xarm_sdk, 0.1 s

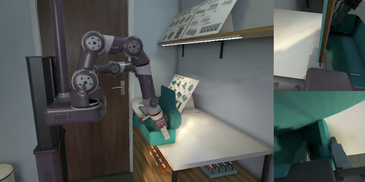R 456 -136 931, 43 11 -90, -1 -99 -13, 47. L 500 76 951, 6 -95 -31, -99 -3 -10, 6. Base. Camera 115 -953 1363, 22 95 -22, 98 -22 0
right.set_servo_cartesian([455.9, -135.6, 931.4, -171.8, -24.9, -4.3])
right.set_gripper_position(428)
left.set_servo_cartesian([500.0, 75.7, 951.4, -162.5, -71.2, -104.8])
left.set_gripper_position(56)
base.move(0.0, 0.0, 0.0)

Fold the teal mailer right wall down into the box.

right.set_servo_cartesian([454.9, -141.4, 921.7, -177.8, -24.7, -1.8])
right.set_gripper_position(337)
left.set_servo_cartesian([499.9, 73.0, 951.3, -161.9, -71.4, -105.7])
left.set_gripper_position(0)
